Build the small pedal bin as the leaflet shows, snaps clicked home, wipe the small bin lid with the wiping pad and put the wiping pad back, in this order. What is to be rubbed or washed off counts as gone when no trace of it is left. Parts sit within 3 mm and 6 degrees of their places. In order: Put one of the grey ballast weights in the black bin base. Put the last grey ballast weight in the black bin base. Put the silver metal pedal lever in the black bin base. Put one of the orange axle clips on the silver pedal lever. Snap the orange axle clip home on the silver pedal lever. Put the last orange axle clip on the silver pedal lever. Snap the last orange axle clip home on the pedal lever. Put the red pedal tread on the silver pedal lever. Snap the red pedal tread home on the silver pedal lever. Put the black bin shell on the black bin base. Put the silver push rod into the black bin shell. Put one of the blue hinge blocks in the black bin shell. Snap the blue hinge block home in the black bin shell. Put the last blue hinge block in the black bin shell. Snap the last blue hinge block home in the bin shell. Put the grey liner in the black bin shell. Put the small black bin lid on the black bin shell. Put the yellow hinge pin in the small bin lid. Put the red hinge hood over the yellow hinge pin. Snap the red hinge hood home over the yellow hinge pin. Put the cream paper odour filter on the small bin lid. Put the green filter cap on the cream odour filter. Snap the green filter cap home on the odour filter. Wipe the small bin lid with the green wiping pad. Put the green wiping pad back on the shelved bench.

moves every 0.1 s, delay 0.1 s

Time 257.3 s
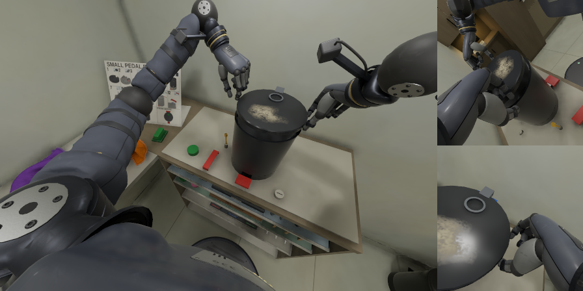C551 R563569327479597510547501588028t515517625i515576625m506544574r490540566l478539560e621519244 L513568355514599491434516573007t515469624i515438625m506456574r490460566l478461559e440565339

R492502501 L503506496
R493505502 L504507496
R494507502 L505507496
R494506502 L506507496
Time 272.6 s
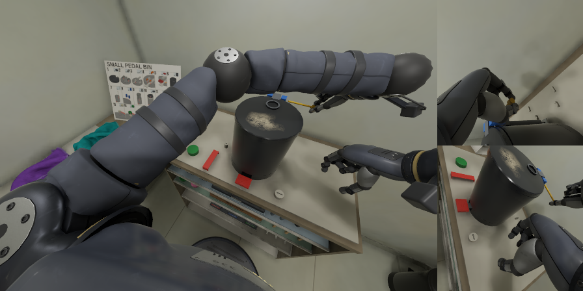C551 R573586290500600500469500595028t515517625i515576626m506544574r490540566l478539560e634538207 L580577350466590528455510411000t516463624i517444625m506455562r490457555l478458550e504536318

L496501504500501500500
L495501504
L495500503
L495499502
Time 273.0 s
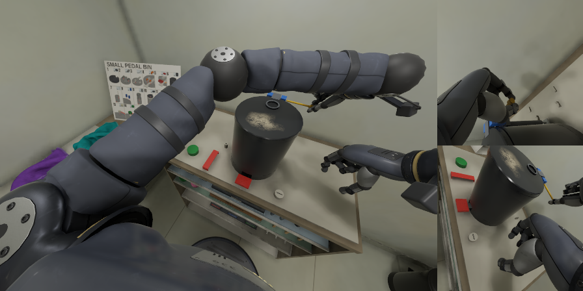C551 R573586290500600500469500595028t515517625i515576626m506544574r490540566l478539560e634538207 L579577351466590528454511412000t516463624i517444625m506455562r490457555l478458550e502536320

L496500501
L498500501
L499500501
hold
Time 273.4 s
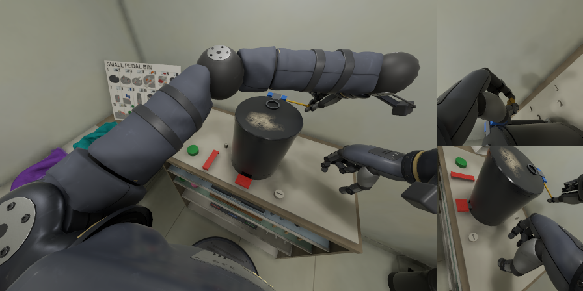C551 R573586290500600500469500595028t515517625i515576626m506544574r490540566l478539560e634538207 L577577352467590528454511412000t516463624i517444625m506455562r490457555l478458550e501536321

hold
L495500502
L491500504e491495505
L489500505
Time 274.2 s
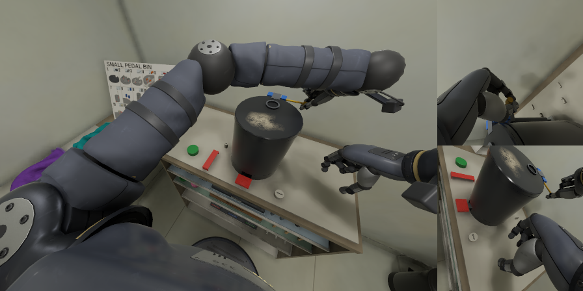C551 R573586290500600500469500595028t515517625i515576626m506544574r490540566l478539560e634538207 L573577354467590528454510412000t517461623i517447623m506455562r490457555l478458550e497534324

Lt499488496i501510496
L499499500i502511495
L503499498
L508499496
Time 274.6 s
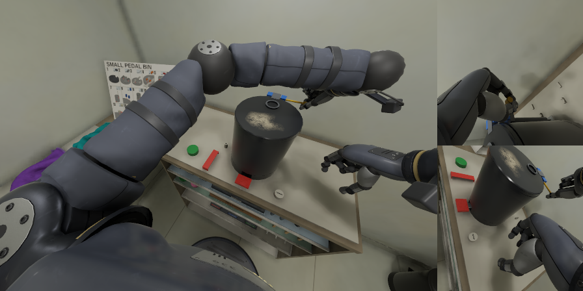C551 R573586290500600500469500595028t515517625i515576626m506544574r490540566l478539560e634538207 L573577354466590528454510412000t516460623i517448623m506455562r490457555l478458550e497534324

L511499493t500488496
L514498492
L513498493t502490496
L510499494t501503502i498494503m500502512r500502511l501503509
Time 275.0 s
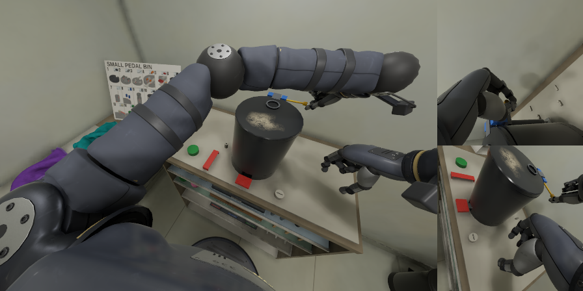C551 R573586290500600500469500595028t515517625i515576626m506544574r490540566l478539560e634538207 L578577352466590528455510412000t513457622i518451622m506455562r490457555l478458550e501535321

L505500497t502501502i498496503
Lt502500502r500502509
Lt502497501i500502501
Lt501496499i500504499
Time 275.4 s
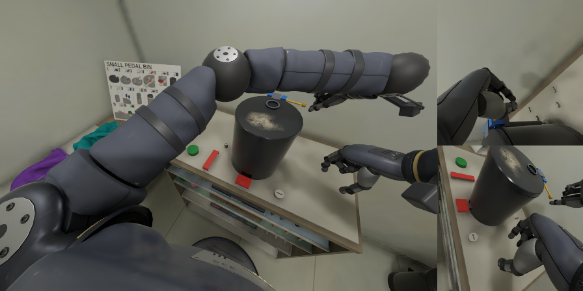C551 R573586290500600500469500595028t515517625i515576626m506544574r490540566l478539560e634538207 L580577350466590528454510412000t514459625i516446626m506457574r490460566l478461559e504535318

Lt502489496i502511496m500500498r500500498l501500498
Lt502485494i503515494m500500497r500500497
Lt501494498i501505498m500500497l501499497
L500495500t501497499i500502499r500500498
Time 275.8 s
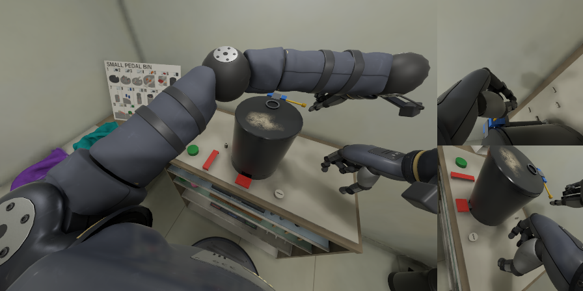C551 R573586290500600500469500595028t515517625i515576626m506544574r490540566l478539560e634538207 L580577350466590528454510412000t515457624i518448626m506457572r490460564l479461558e504535319

L500484499t500509501i498492501m500500501r500500501l501500500
L496477499t500525501i498477501m500500502r500500502l500500502
L483480499498500500500t500531500i498471500m500500503
L472488500497500500500r500500502l500500502
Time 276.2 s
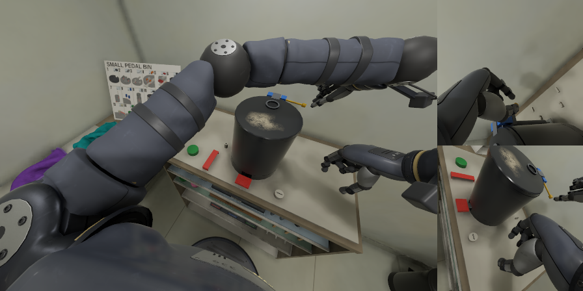C551 R573586290500600500469500595028t515517625i515576626m506544574r490540566l478539560e634538207 L578570350466590528454510412010t515471625i516434627m506457573r490460564l479460558e503533318

L466494501497500500500
L464497501496500500500t500504499i500497499e467494519
L465498500496500500500e466495517
L465498499496500500500e467497515
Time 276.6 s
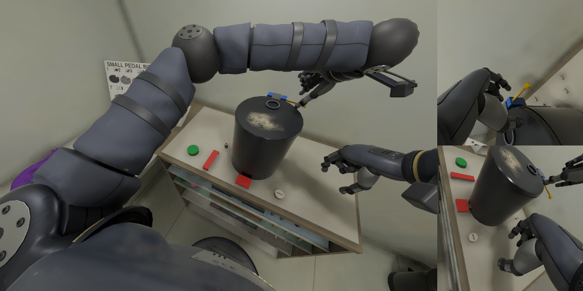C551 R573586290500600500469500595028t515517625i515576626m506544574r490540566l478539560e635538207 L564567350467592523454506411037t515489624i515417625m506457574r490460566l479461559e490530326

L465497500496500500500
L467499501497500501500
L472504500497500501500
L480506500
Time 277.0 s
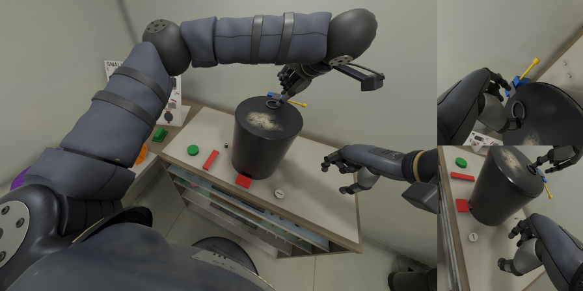C551 R573586290500600500469500595028t515517625i515576626m506544574r490540566l478539560e635538207 L549567350467592519454502411037t515489624i515417625m506457574r490460566l479461559e475529333

L491503500499500500500
L499502500
L501504500
L500506500
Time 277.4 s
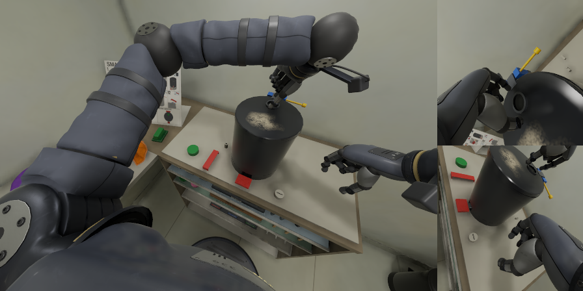C551 R573586290500600500469500595028t515517625i515576626m506544574r490540566l478539560e634538207 L545569350467593518454500411037t515489624i515417625m506457574r490460566l479461559e470530335

L500507500
L500505500
hold
L500502500
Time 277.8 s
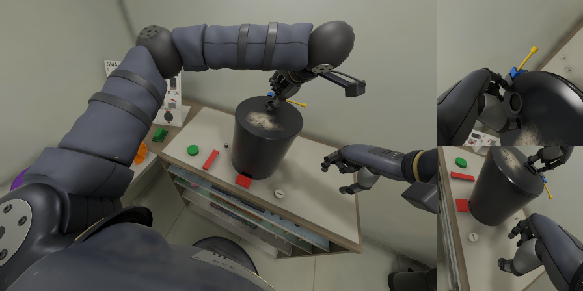C551 R573586290500600500469500595028t515517625i515576626m506544574r490540566l478539560e635538207 L545571350467593518454501411036t515489624i515418625m506457574r490460566l479461559e470532335

Lt500494500i500505500
hold
hold
Lt501496500i501505500
Lt501496500i501505500
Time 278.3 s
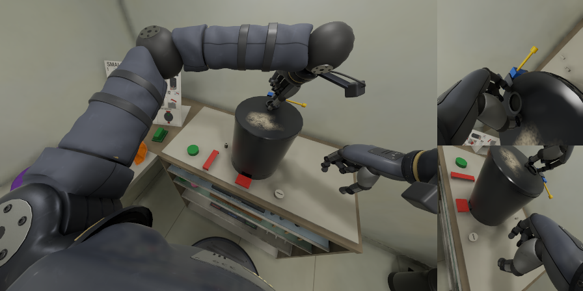C551 R573586290500600500469500595028t515517625i515576626m506544574r490540566l478539560e634538207 L545571350467593518454501411029t514483624i515422625m506457574r490460566l479461559e470532335

hold
Lt501497500i501505500
Lt501496500
Lt501500500i500505500
Lt500501500
Li500504500
Lt501501500i501505500
hold
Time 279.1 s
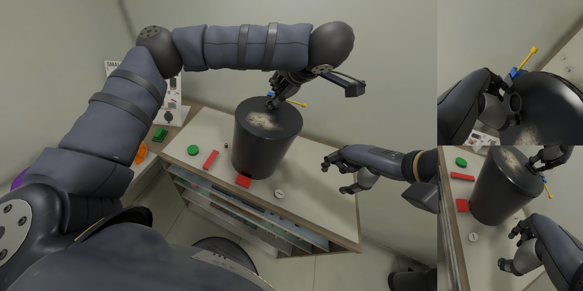C551 R573586290500600500469500595028t515517625i515576626m506544574r490540566l478539560e634538207 L545571350467593518454501411026t515483624i515426625m507457574r490460566l479461559e470532335

Li501505500
Li500505500
Li500505500
Li500503500
Lt500495500i501505499r500500499
Lt501492499i502508498m500500497r500500497l500500498
hold
Lt501493499i501508498m500500497r500500497l500500497
Li501508499m500500497r500500497
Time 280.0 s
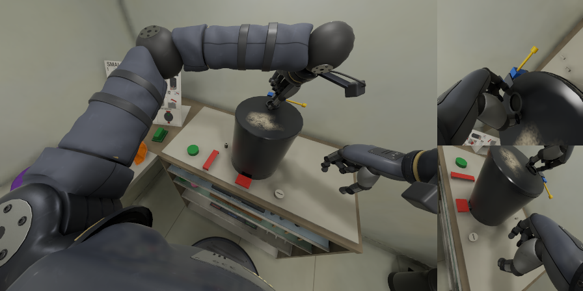C551 R573586290500600500469500595028t515517625i515576626m506544574r490540566l478539560e635538207 L545571350467593518454501411023t515481624i515429625m507457571r490460563l479460557e470532335

Lm500500497l501499498
L500502501m500500497r500500497l501499498
Lm500500497l500499498
hold
Lm500500497r500499498l500500498
hold
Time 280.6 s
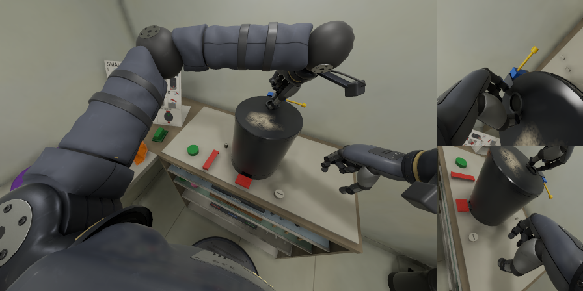C551 R573586290500600500469500595028t515517625i515576626m506544574r490540566l478539560e634538207 L545571350467593518454501411023t514481624i515429625m507457566r490460559l479459553e470532335

hold
L500501499502500499500t501496500i501504500m500499500
L500500498504500498500t500499500i500501500m500500501r500500501l500500501
Lt500501500i500499500
L499501499501500499500t501503500i500498500
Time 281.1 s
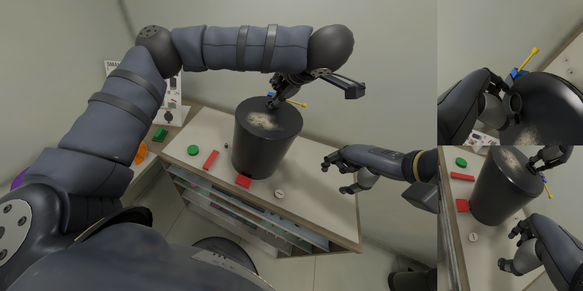C551 R573586290500600500469500595028t515517625i515576626m506544574r490540566l478539560e635538207 L546571350469593521454505411024t514481624i514428626m507456565r490459559l478459553e470532335

Lt501504500i500497500
L500502500
L500502501t501504500
L500502501t501504500
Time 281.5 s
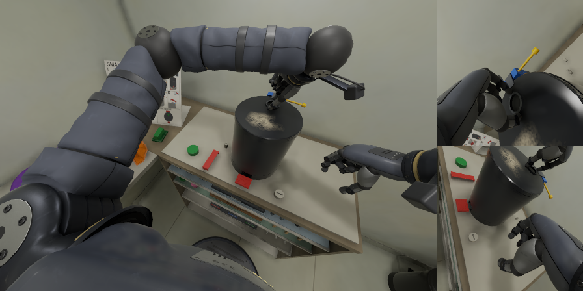C551 R573586290500600500469500595028t515517625i515576626m506544574r490540566l478539560e634538207 L545571350469593521454505411027t513483624i514425626m507457566r490459559l478459554e470532335

L500502501t502504500
L500502501
Lt502504501
Lt503504501
hold
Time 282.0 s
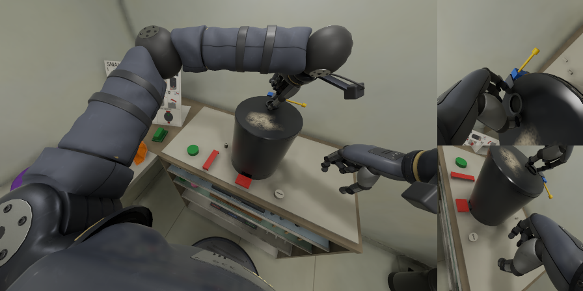C551 R573586290500600500469500595028t515517625i515576626m506544574r490540566l478539560e634538207 L546571350469593521454505411029t513485624i514425626m507457566r490459559l478459554e470532335

hold
L500502500
Lt503504501
L500502501t504503501
hold
L500503500
L500503500t504502500
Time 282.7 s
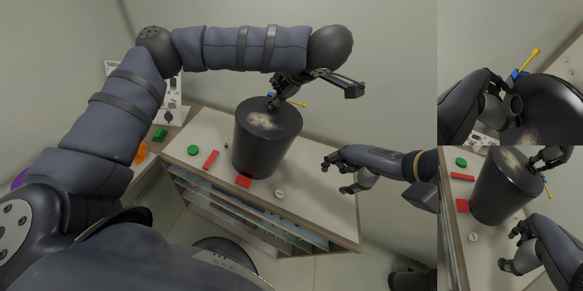C551 R573586290500600500469500595028t515517625i515576626m506544574r490540566l478539560e635538207 L546571351469593521454505411030t513486624i514425626m507457566r490459559l478459554e470532335

hold
Lt505502500
hold
L500502500t505501500
L499501500
L499500499
Lt505500500
L500500500
Lt503500500
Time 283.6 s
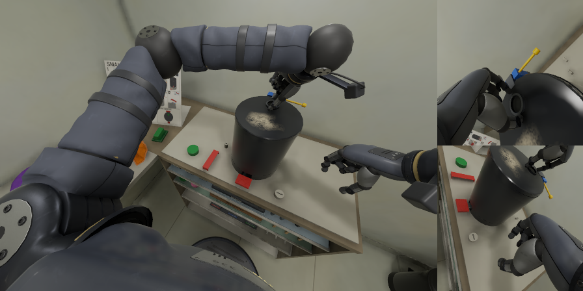C551 R573586290500600500469500595028t515517625i515576626m506544574r490540566l478539560e634538207 L546570351469593521454505411031t516487624i514425626m507457566r490459559l478459554e470532335

hold
Lt501499500
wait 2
L501500501t500499500
L501500502t500498500
hold
Lt499498500
Li500498500m500500501r500501501
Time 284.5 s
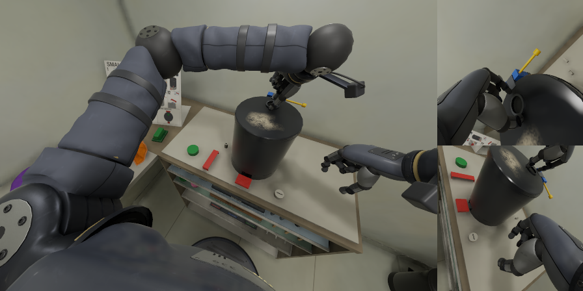C551 R573586290500600500469500595028t515517625i515576626m506544574r490540566l478539560e634538207 L546570351469593521454505411030t516486624i514425626m507457566r490459559l478459554e470532335

Lt498499500
hold
L501500501t499495501i501506500m500500508r500500506l501501506
L503495500t500489501
L508490499t501499500l500501505e508491495
L517488500t500498500i500503500
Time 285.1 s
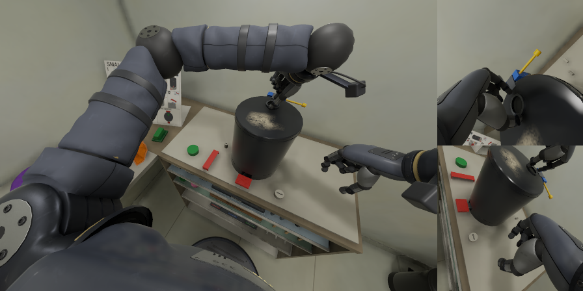C551 R573586290500600500469500595028t515517625i515576626m506544574r490540566l478539560e634538207 L547570351469593521454505411024t514482625i515428626m507457572r490460564l479461558e471531335

L525490501501499501500t501494498i501509498m500500499r500499499l500500499
L529495502502499501500t500496500i500503500m499500500r500500501l501500500
L531500502502499501500t500495500r500500501
L531503502502499501500t500498500i500501500r500500501l500500501
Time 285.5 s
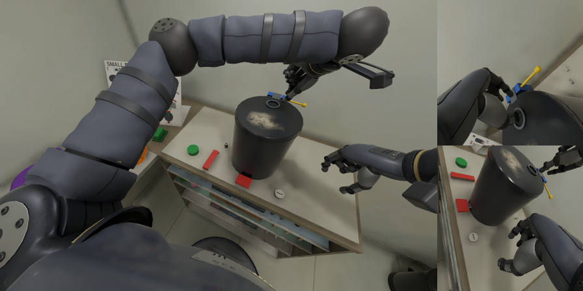C551 R573586290500600500469500595028t515517625i515576626m506544574r490540566l478539560e634538207 L556565352468592522455506411015t515476624i516435625m507457573r490460565l479461559e480528331

L530504501502499501500t501490498i501510498m500500498r500500498l500500498
L530504501503499501500t500499500i500499500m500500501r499500500l499500500
L529504500503499501500i499496501
L523509500r500500501l500500501
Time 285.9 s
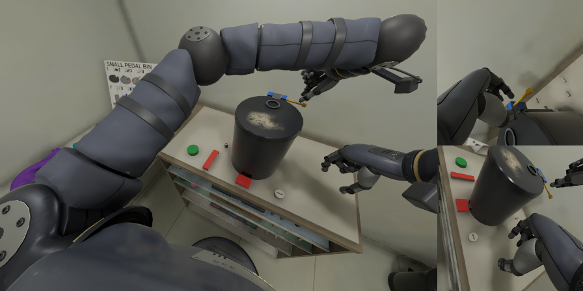C551 R573586290500600500469500595028t515517625i515576626m506544574r490540566l478539560e634538207 L570567352466591524457507410007t516470623i516439624m506457573r490460565l479461558e495530323

L515512501501499500500
L506508501
L501503500501500500500
hold
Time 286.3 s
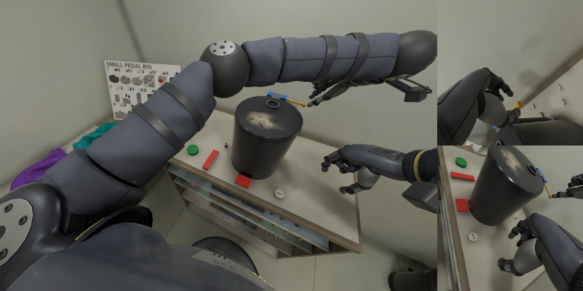C551 R573586290500600500469500595028t515517625i515576626m506544574r490540566l478539560e634538207 L577570352464590525458508410014t515474624i515432626m506457575r490460566l479461559e503533319

hold
L497507502500501500500e495499504
L494514504
L493514504
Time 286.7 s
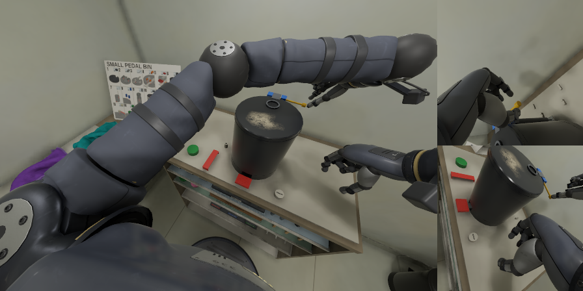C551 R573586290500600500469500595028t515517625i515576626m506544574r490540566l478539560e634538207 L577572353464590526457509410014t515474624i515432626m506457575r490460566l479461559e502533319

L496510502
L498504501500500499500
hold
hold
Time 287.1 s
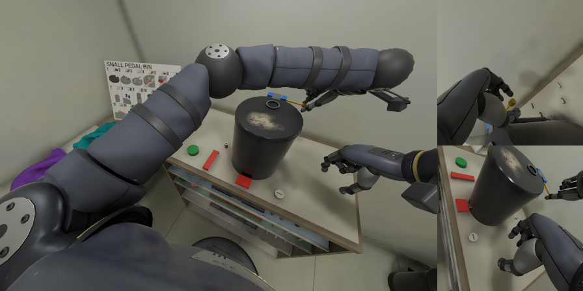C551 R573586290500600500469500595028t515517625i515576626m506544574r490540566l478539560e634538207 L575577354465590526457509410014t515474624i515432626m506457575r490460566l479461559e500535321

Lt500496500i500505500
Lt500495500i500506500
Lt500495500i500506500
Lt500496500i501507500
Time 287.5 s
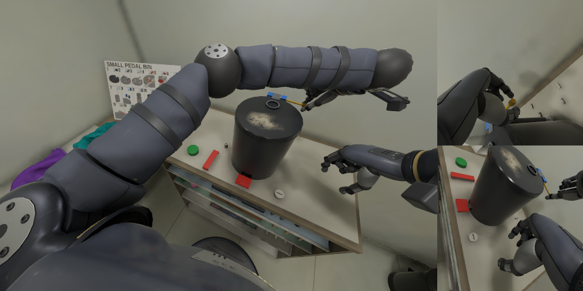C551 R573586290500600500469500595028t515517625i515576626m506544574r490540566l478539560e634538207 L575577354465590526457509410009t515470624i515437626m506457575r490460566l479461559e500535322

Lt500496500i501507500
Lt500496500i501507500
Lt500496500i501507499
Lt500495498i501507497m500500499
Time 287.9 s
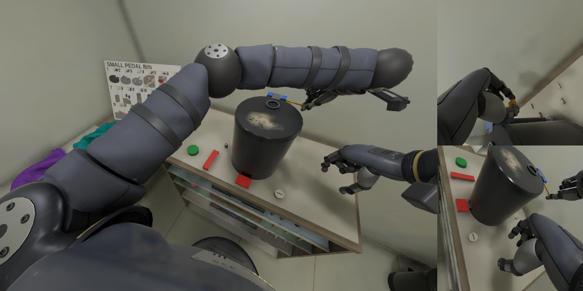C551 R573586290500600500469500595028t515517625i515576626m506544574r490540566l478539560e634538207 L575577354465590526457509410003t515467625i516443627m506457575r490460566l479461559e500535322

Lt501488496i502513495m500500497r500500497l500500498
Lt502482493i503517492l501500497
Li503516494m500500497r500500497
Li502517493m500500497r500500497l501499497
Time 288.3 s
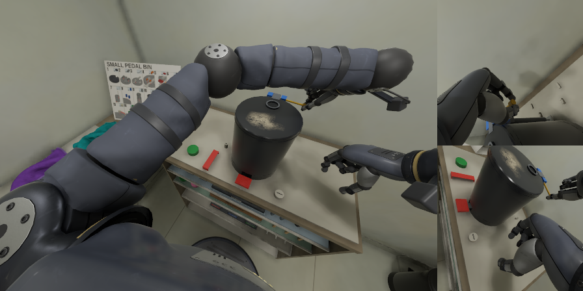C551 R573586290500600500469500595028t515517625i515576626m506544574r490540566l478539560e634538207 L575577354465590526457509410000t516466624i517445625m506457572r490460563l479461557e500535322

Lm500500497r500500497
L499499500499501499500t501485495i502518493m500500497l500500498
L499497499498502497500m500500497r500500497l500500498
L498497498498503496500
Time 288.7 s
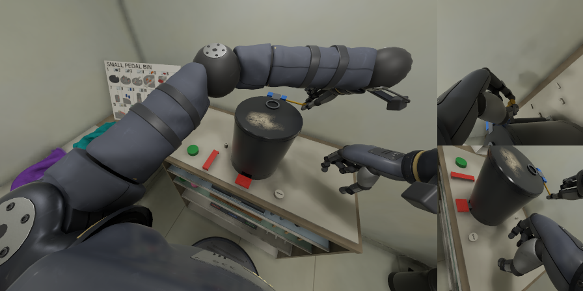C551 R573586290500600500469500595028t515517625i515576626m506544574r490540566l478539560e634538207 L575576354466591525456509411000t515466624i516444626m506457569r490460560l479460555e499535322

L498498499499502497500t502484495i503517493m500500497r500499497l500499498
L499499499499501498500
Lm500500497l500499498
Lr499499499
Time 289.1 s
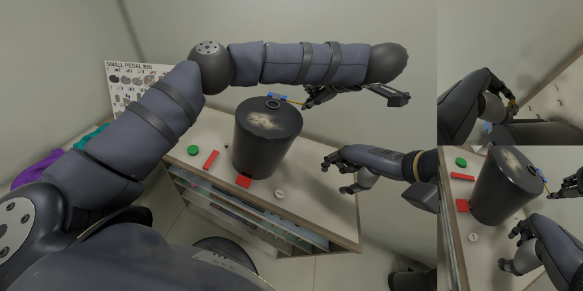C551 R573586290500600500469500595028t515517625i515576626m506544574r490540566l478539560e634538207 L575576353471593524454509412000t515466624i516445626m506456565r491459557l479459552e496535324

hold
Lm500499498r499499499l500499499
L499500501501499501500
L498501503501498502500
L497501503r500498499
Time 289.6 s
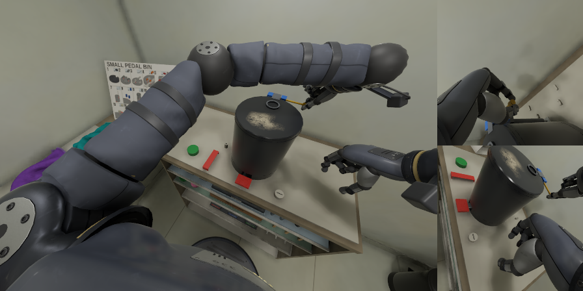C551 R573586290500600500469500595028t515517625i515576626m506544574r490540566l478539560e635538207 L574576353470592525455509411001t515466624i516445626m506455563r490458556l478458551e497535324

L496501503500498501500
L495500504501498501500
L495500504
hold
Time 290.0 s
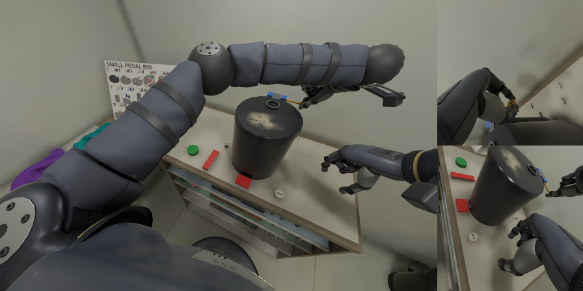C551 R573586290500600500469500595028t515517625i515576626m506544574r490540566l478539560e634538207 L573576355468591525457509410001t515466624i516445626m506455563r490457556l478458551e497535324

hold
hold
L496500502
L492500503
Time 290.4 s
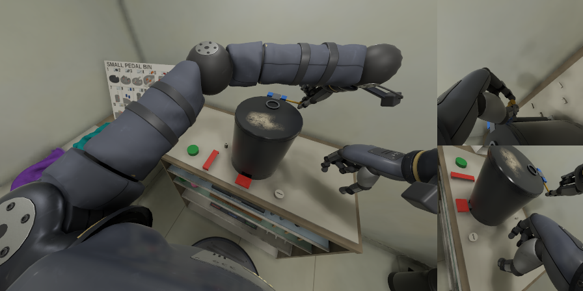C551 R573586290500600500469500595028t515517625i515576626m506544574r490540566l478539560e634538207 L572576355468591525457509410001t515466624i516445626m506455563r490457556l478458551e496535325

L491500504
L491500504499500500500
L491500504
L492500504
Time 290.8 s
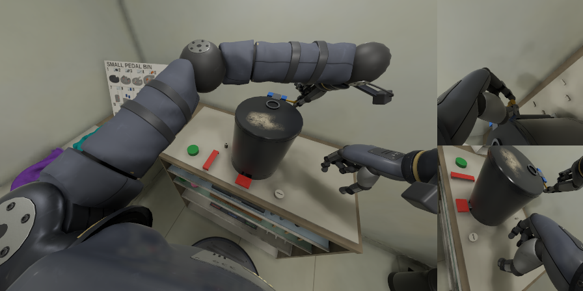C551 R573586290500600500469500595028t515517625i515576626m506544574r490540566l478539560e634538207 L568576357468591524457509410001t515466624i516445626m506455563r490457556l478458551e491535327

L491500505
L490500505
L489500505
L491500504
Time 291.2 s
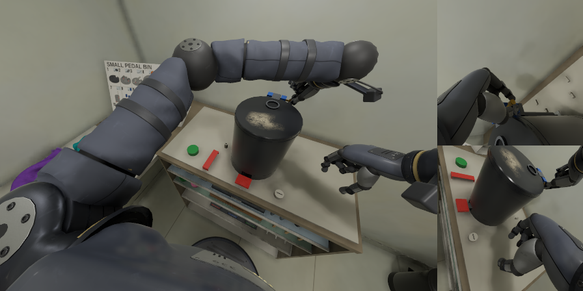C551 R573586290500600500469500595028t515517625i515576626m506544574r490540566l478539560e634538207 L564576360468591524457509410001t515466624i516445626m506455563r490457556l478458551e488535329

L494500503
Le499497500
hold
hold
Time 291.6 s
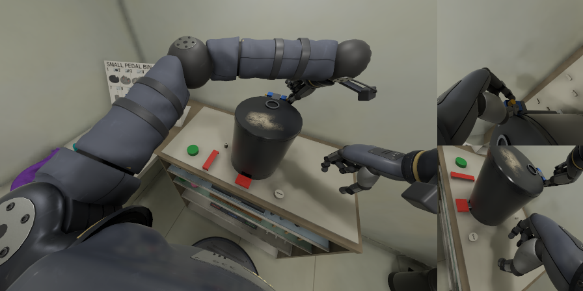C551 R573586290500600500469500595028t515517625i515576626m506544574r490540566l478539560e634538207 L562576360468591524457508410001t515466624i516445626m506455563r490457556l478458551e486535330

L500500502t502487496i502513495
L501500504t501496499i501504499
Lt500501500i500499500
L500499502t500501500i500497500
